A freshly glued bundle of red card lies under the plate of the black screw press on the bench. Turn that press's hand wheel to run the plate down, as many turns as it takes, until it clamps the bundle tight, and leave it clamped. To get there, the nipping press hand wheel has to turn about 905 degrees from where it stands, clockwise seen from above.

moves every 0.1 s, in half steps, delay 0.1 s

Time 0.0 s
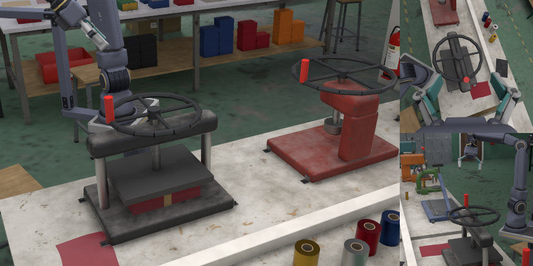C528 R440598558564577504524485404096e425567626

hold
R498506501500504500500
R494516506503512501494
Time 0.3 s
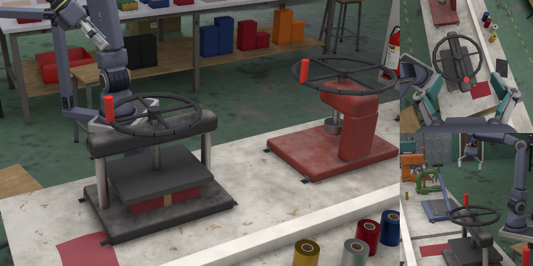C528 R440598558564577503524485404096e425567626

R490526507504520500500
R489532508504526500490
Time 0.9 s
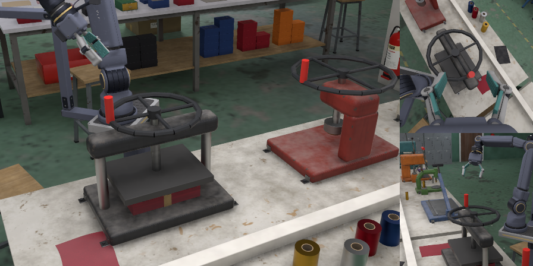C528 R437608561563577488493490401080e420569638

R491534505505536502500
R493532504505536502494
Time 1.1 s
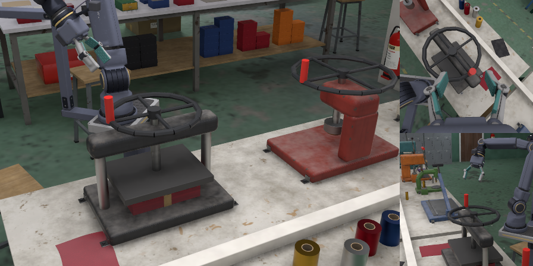C528 R436612561560577481480492402076e420570643

R494532501505538502500
R496530500505538502493
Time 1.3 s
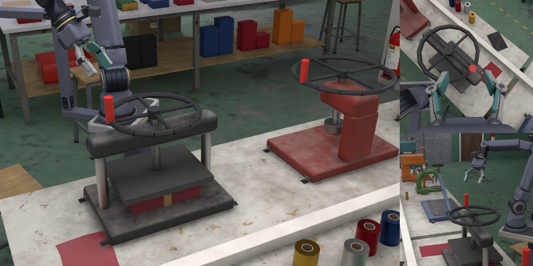C528 R435616562557578475466494406071e420571648

R497526499505536502500e509510529
R499524498507536501494e510510527
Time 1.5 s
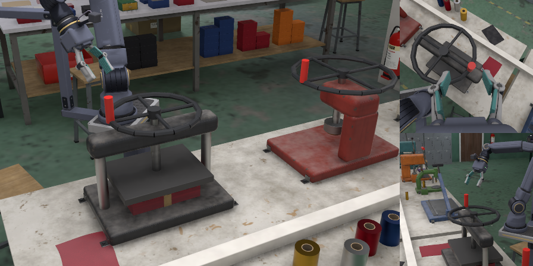C528 R434619562552579468453496412066e422572651

R501520497507534501500
R500518496505532502497
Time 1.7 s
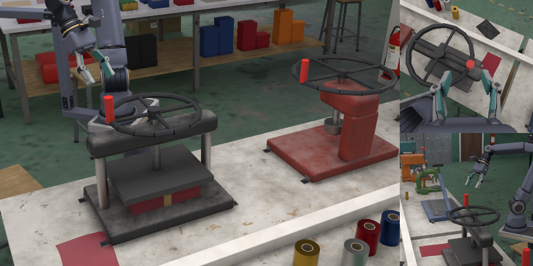C528 R435622561548580464441498419062e423574654

R502514495503526501500
R503510496503522501500
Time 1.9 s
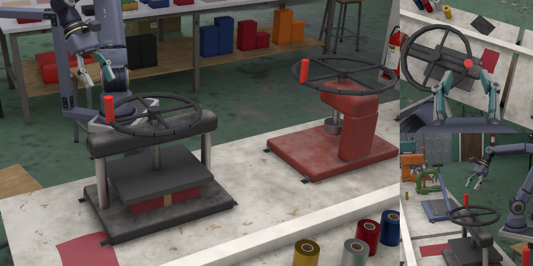C528 R435624561543581460432499426060e425574656

R501506497503514501500
hold
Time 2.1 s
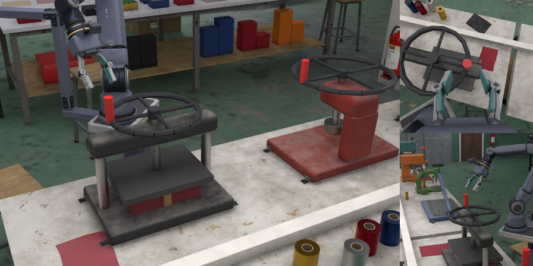C528 R435625560539581458427500432060e427574657

hold
R502504499500500500494
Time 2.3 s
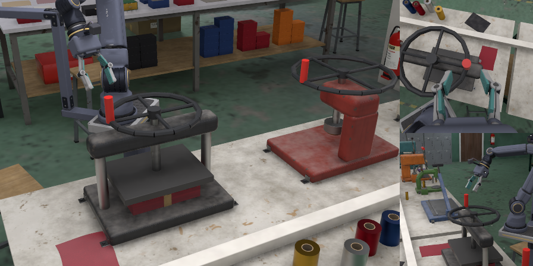C528 R435625560539582457426500432060e427574658

R507522492
R514542483500502500486
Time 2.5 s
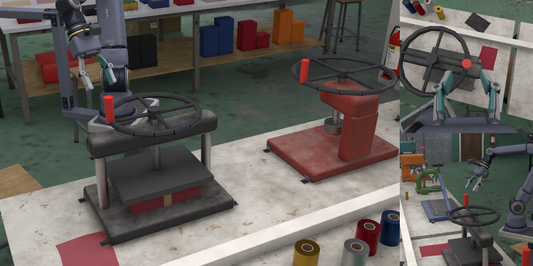C528 R435626560539582457426500432060e427574657

R518554479
R520556478501502502480
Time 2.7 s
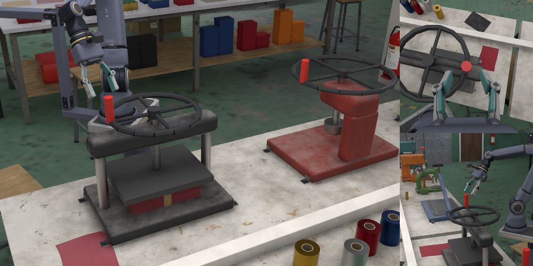C528 R437631558539582457426500433060e427574655

R518548479
R516536483501500502484
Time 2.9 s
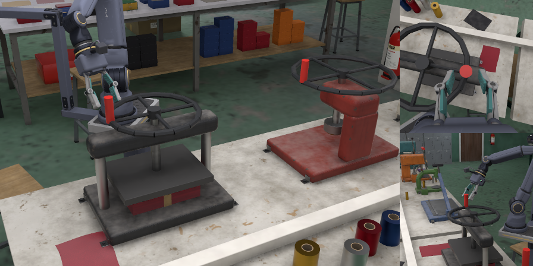C528 R439637555538582458425500433048e427572652

R510522490500500500500
R506512494
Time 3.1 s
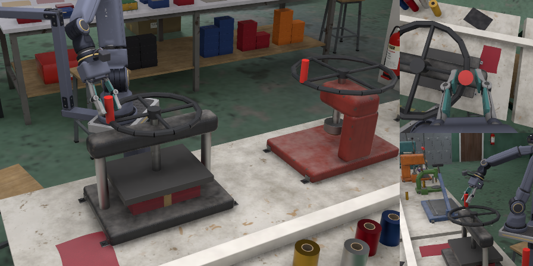C528 R441641553538583458426500433036e427571648

hold
hold
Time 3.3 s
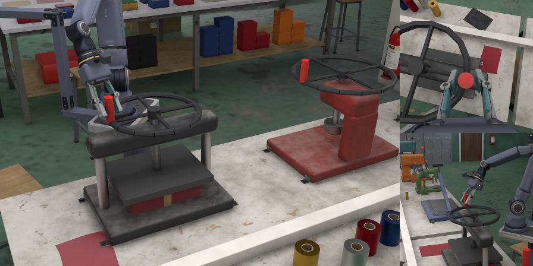C528 R441642553538582458425500433036e427570647

R500500500500500500480
hold
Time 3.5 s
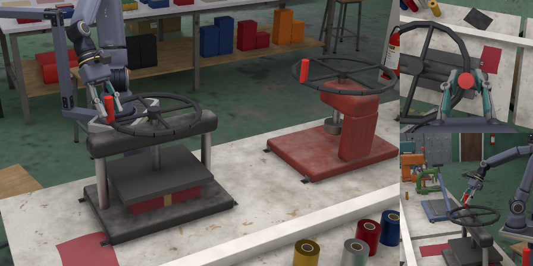C528 R441642553538582458425500433035e427570647

hold
hold
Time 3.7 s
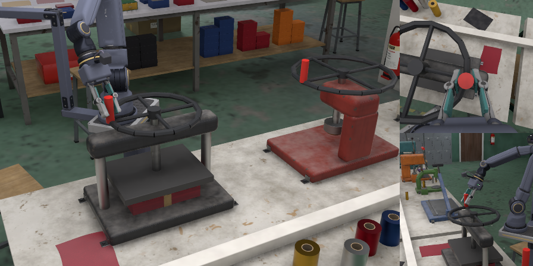C528 R441642553538582458425500433023e427570647

hold
hold
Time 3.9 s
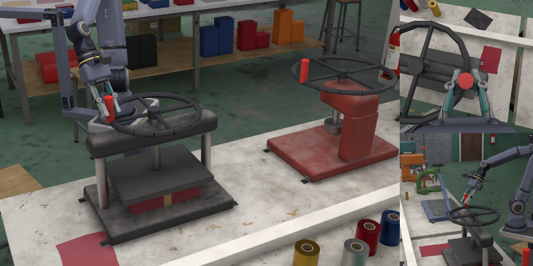C528 R441642553538582458425500433023e427570647

hold
hold
R492500523504502503500
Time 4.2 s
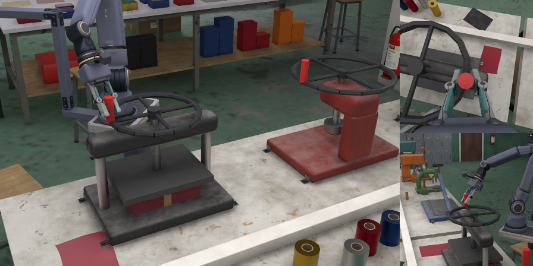C528 R441642553538582458425500433023e427570647

R484500547507502508500
R480500572511500508500e506526565
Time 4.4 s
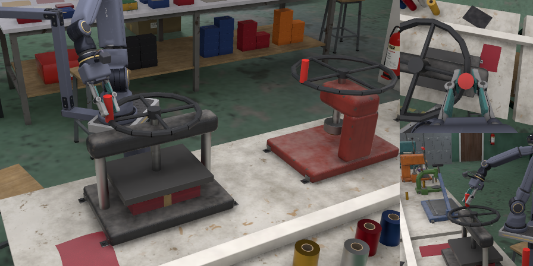C528 R440642556535583458424499435023e428571649

R483500591515498510500e509534575
R493500597516496512500e514542581
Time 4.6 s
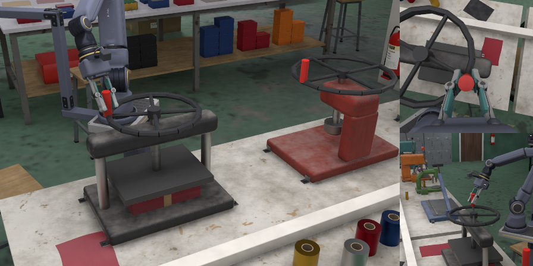C528 R438642565533586462424500435023e428574656

R504502596515492515500e518548579
R519502594514486513500e511550571
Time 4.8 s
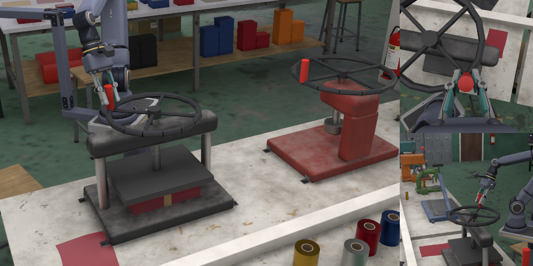C528 R438642575530589466425500434024e430578665

R531502590512480514500e503550564
R545502583510470510500e489546551
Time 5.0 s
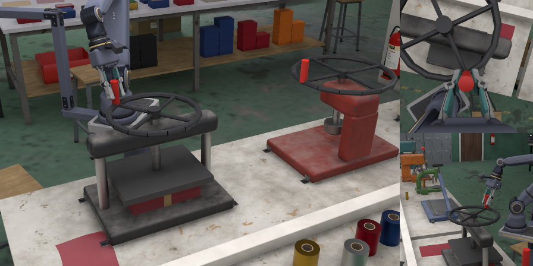C528 R441642584527592471428499431024e431584673

R555502573508464507500e477538537
R567502561505462502500e467526523
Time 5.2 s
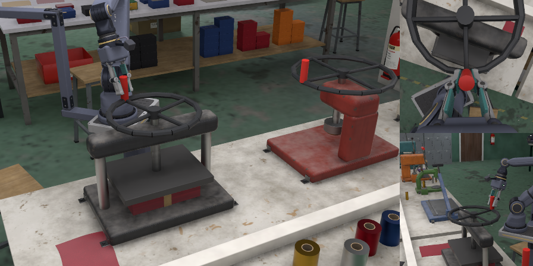C528 R447642593527593476436499423023e431590680

R578502547501460497500
R587500530498466492500
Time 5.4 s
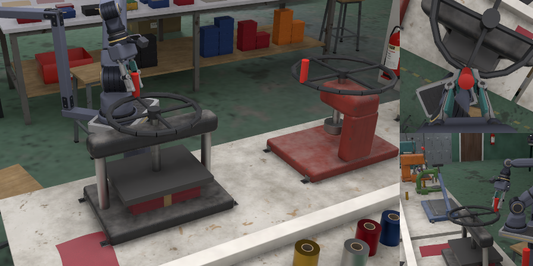C528 R454642598529594481447499415023e428593683

R594500515496472488500
R598500497496478484500
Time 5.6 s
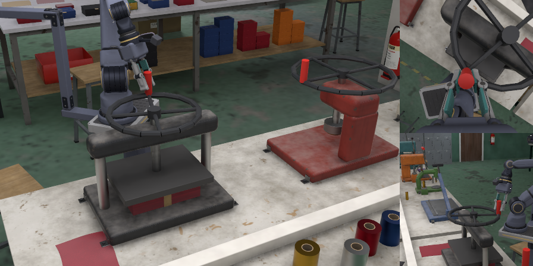C528 R464642601533593483457499410024e425593683

R598498484494484480500e491458455
R596498467493492479500e500452445
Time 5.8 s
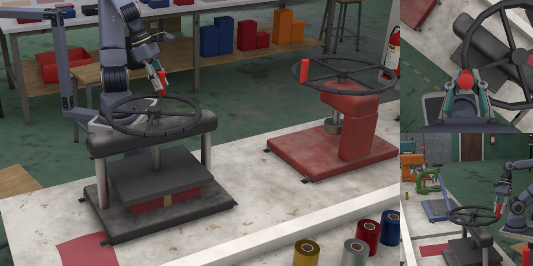C528 R475642601539591485464500407023e424590680

R592496455491498480500e512450439
R583496439491502480500
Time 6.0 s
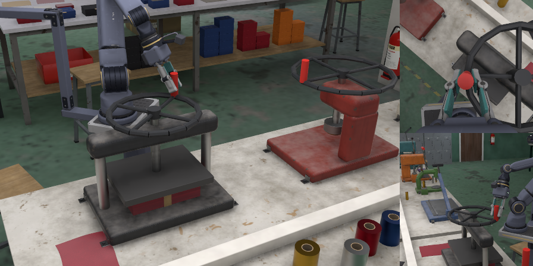C528 R485642597546587484465501406023e425585674

R575496428491504480500
R561496419492506481500
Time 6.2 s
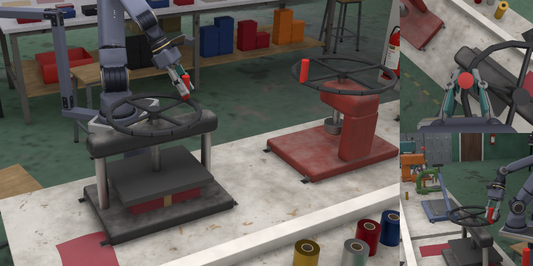C528 R494642590551584481464501407024e427579667

R548496413493508483500
R534496407491508484500
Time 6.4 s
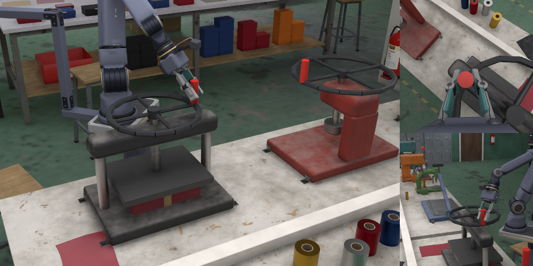C528 R500642582555580477461500408023e430574657

R518496404492510486500
R502496403493512488500
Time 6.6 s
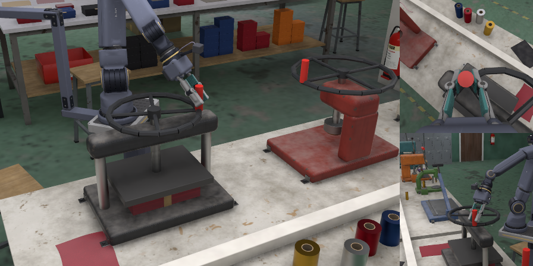C528 R503642571559576473458500409023e432570647

R486496403494512489504
R472496406495512491500
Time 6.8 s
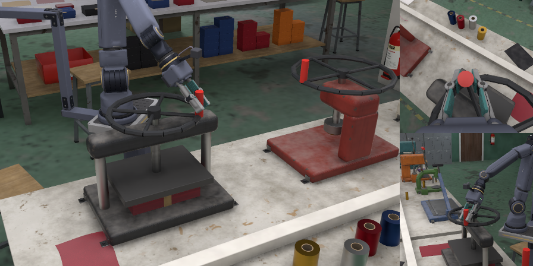C528 R503642561560573468453500411023e434568639

R458496414495512496500
R443496424496514497490
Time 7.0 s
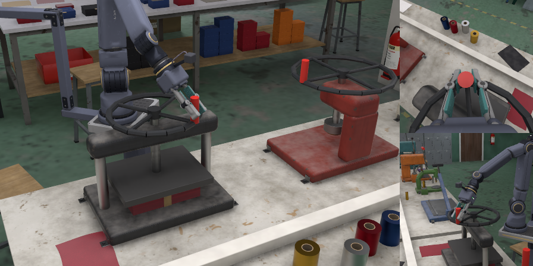C528 R499642551561571465449501414023e434567631

R432496432498514496504
R420498445500512500500
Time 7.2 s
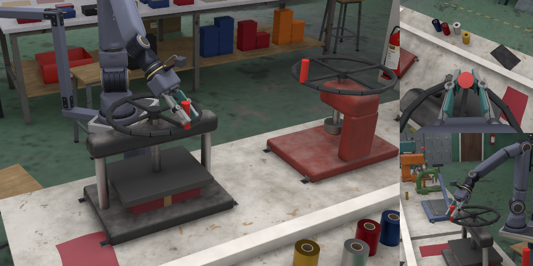C528 R493642543559570460444500417023e435567627

R411498457501512502500
R406498473502512504500
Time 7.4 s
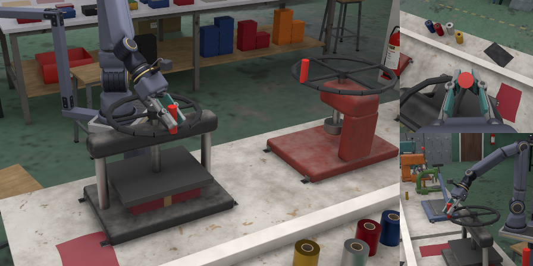C528 R484642537557570457440500420023e435567625

R406500490505512504500
R406500507506512506490
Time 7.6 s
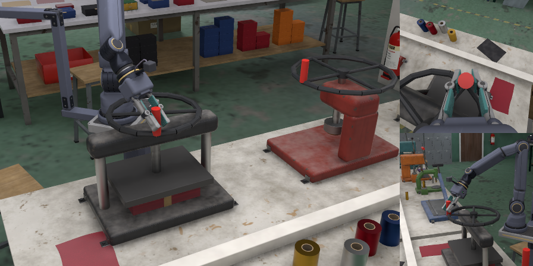C528 R473642534554571455436500423023e434567626

R408500523507512508504
R414500539509510509500
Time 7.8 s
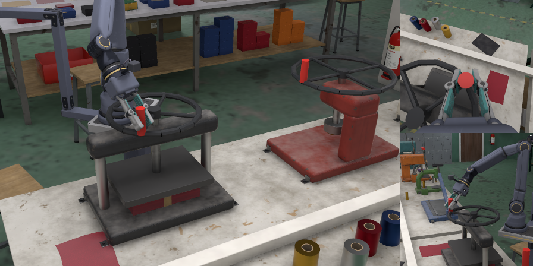C528 R463642536550573453432500427023e434567628

R421500552510510510500
R430502565511508512500
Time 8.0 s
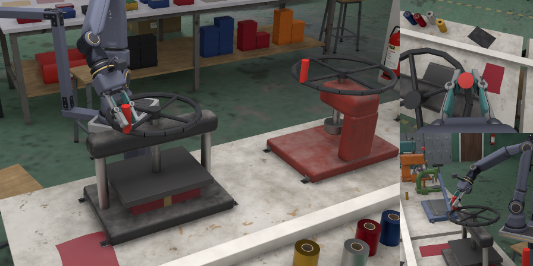C528 R453642540546576454429500430023e434567632

R440502573513506511500
R450502584515506510500
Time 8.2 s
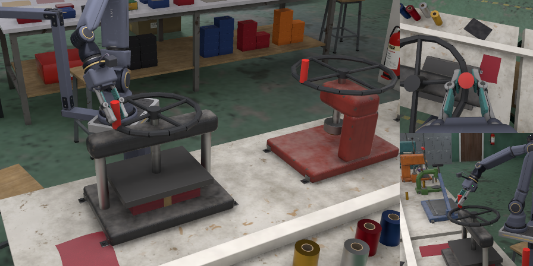C528 R445642547540579454426498433024e436568639

R460502590516504509500
R473502594517500511500
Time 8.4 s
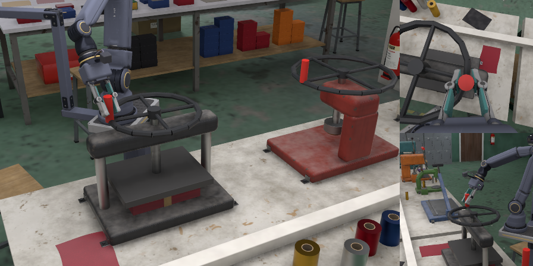C528 R440642556536583457424499435023e439570647

R483502595517498514500
R495502596515496515500
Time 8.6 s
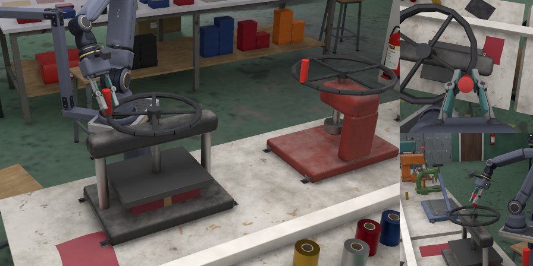C528 R438642567533586462424501435023e442573654

R507502596515490515500e528550578
R521502593513482516500e517552573
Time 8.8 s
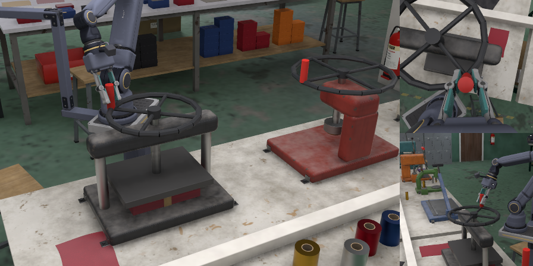C528 R439642577530590467425500434024e447578663

R533502587512476514500
R549502578510468510490
